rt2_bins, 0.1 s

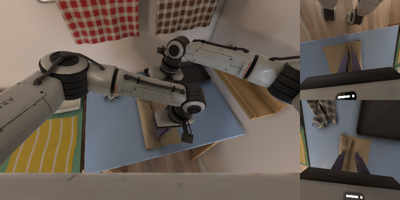R 491 -19 71, -10 28 -96, 21 -93 -29, 40. L 334 -37 38, -2 29 -96, -21 93 29, 12. Base. Head 0 56. Camera 141 0 575, 56 0 -83, 0 -100 0

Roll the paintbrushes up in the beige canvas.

0 128 128 128 128 128 128 175 128 128 129 128 127 128 204 128 128 128 128 128
